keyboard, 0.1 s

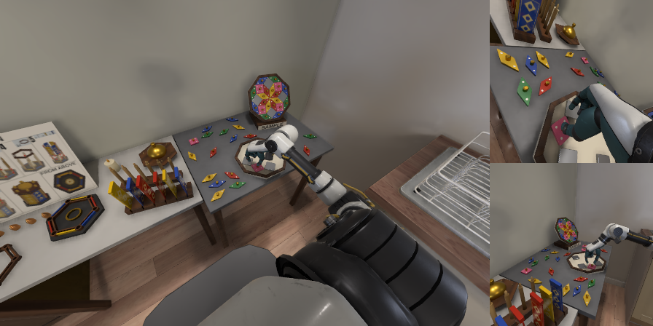R 54 583 501, -3 100 1, -88 -3 48, 17, tips 15 24 125, 15 70 125, 7 43 74, -10 40 66, -21 39 59. Base. Camera 1433, 2 76 64, 100 -2 0

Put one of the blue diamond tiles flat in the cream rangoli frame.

> a17 s8 q2
